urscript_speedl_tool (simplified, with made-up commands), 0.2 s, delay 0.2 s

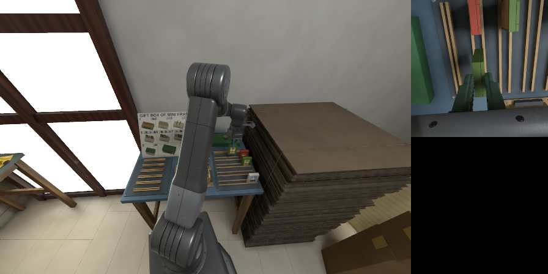R 170 567 621, 0 100 0, 7 0 -100, 15. Base. Camera 1530, 0 63 77, 100 0 0

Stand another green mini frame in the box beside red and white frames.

speedl(in_tool([-0.175, 0.122, -0.027, 0.00, 0.00, 0.00]), a=5)
rq_move(236)
set_base([0.000, 0.000, 0.00])
